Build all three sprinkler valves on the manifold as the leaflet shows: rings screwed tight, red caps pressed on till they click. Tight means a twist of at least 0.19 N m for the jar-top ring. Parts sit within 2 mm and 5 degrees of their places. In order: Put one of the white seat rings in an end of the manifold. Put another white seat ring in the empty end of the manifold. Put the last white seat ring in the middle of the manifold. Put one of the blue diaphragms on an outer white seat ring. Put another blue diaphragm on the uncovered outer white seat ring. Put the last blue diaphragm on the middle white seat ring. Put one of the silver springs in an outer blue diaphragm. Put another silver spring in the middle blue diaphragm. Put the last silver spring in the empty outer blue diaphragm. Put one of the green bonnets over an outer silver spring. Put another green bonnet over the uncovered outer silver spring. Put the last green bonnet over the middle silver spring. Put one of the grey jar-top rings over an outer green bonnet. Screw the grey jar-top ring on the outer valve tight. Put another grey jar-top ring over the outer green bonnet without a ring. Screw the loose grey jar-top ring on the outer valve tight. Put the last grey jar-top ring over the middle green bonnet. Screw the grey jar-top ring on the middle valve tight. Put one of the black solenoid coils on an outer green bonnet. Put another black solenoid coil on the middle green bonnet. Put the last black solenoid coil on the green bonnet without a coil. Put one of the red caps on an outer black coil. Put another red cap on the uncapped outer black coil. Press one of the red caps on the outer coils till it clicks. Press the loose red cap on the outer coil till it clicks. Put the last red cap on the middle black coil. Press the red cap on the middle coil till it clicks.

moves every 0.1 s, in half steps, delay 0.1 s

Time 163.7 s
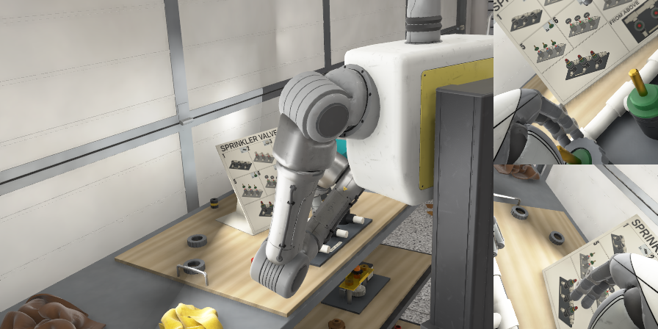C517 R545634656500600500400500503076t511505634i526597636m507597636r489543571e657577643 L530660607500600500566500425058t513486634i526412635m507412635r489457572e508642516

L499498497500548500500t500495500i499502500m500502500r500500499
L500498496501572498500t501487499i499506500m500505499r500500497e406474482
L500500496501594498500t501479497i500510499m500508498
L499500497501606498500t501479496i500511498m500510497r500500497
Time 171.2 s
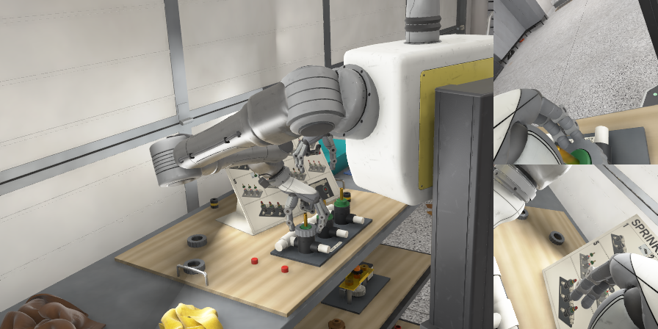C517 R545634656500600500400500503076t511505634i526597636m507597636r489543571e657576643 L530661607500600500400500509056t512487634i526414636m506414635r489453560e455588545

L499498497500466500500t500502500i500497500m500497500
L499500497500438500500
L499500497500412500500m500499500
L501498494503400499500r500502505e502582409
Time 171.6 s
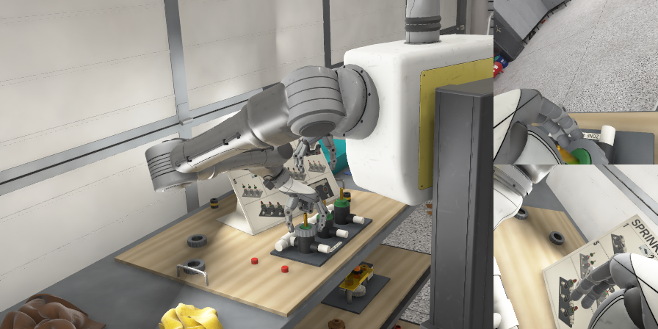C517 R545634656500600500400500503076t511505634i526597636m507597636r489543571e657576643 L530661607499600499401499484060t512488634i526412636m506411635r489453560e453590539

L502498494503398499500t500499500r500501506
L502498496502396501500r500501506
L501500498504394502500r500501505
L503500499504394502500
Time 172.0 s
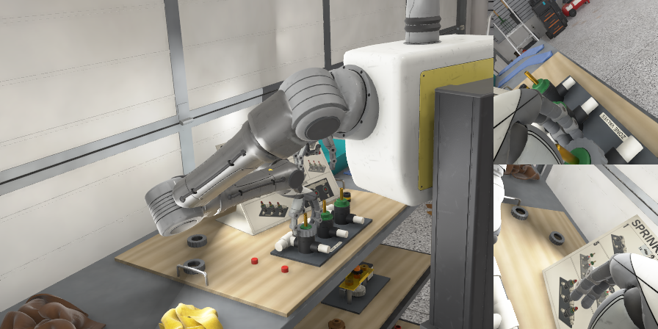C517 R545633656500600500400500503076t511505634i526597636m507597636r489543571e657576643 L530661607500600498437499422060t512488634i526411636m506411636r489455566e457609522

L503500499504396502500r500501502
L501500498501396503500
L501500498500398504500r500501501
L501498498500412504500
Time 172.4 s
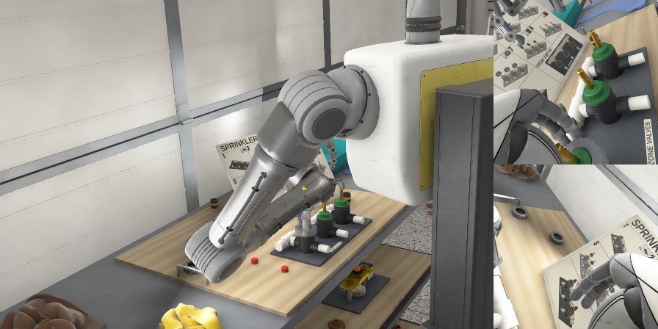C517 R545634656500600500400500503076t511505634i526597636m507597636r489543571e657577643 L530661607502600500507500400060t512488634i526411636m506411636r489456569e479631513

L501498498500430504500r500500501
L501500498499452502500r500500501e559516521
L502500496499470502500
hold
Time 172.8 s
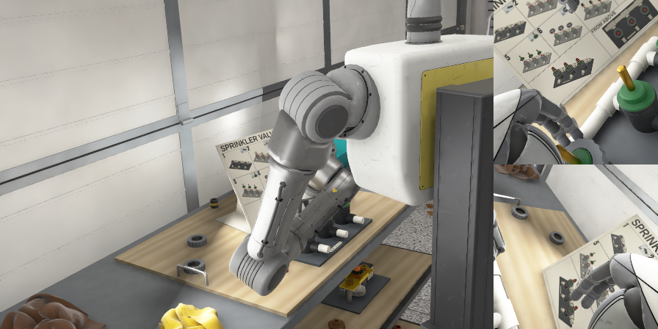C517 R545634656500600500400500503076t511505634i526597636m507597636r489543571e657577643 L530661607501600500555499417060t512488634i526411636m506411636r489457571e498640515

L500498496499496502500
L499498497
hold
hold
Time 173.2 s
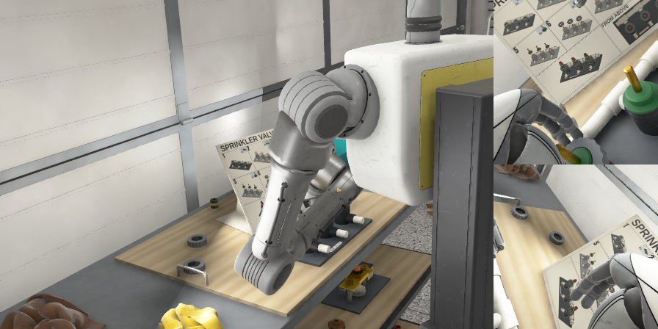C517 R545634656500600500400500503076t511505634i526597636m507597636r489543571e657577643 L530661607501600500561500420060t512488634i526411636m506411636r489457571e500640516

hold
Lt501497500i500503500m501504500
L499498497500504500500t501495500i500505500m501505500
L499498497500514500500i500505500m500505500
L501498498502524501500t500499500i500501500m500501500
L501498498500544500500t500492499i499503499m500504498r500500499
